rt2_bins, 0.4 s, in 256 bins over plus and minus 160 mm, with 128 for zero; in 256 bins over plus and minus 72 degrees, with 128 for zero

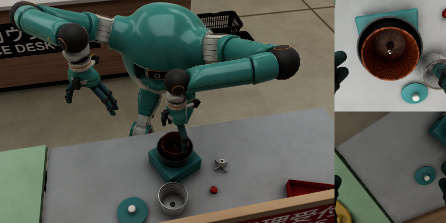R 493 -92 1030, 0 0 -100, 0 100 0, 126, tips 0 -75 146, 12 74 147, -12 74 147. L 440 161 899, 1 0 -100, 76 65 1, 113, tips 0 66 146, 12 -64 147, -12 -64 147. Base. Camera 1041 297 1696, -65 -18 -74, -26 96 0

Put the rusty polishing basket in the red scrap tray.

0 128 128 128 128 128 128 0 128 128 128 128 128 128 128 128 128 128 128 111 128 128 128 26 128 128 128 128 128 128 128 128 128 128 128 128
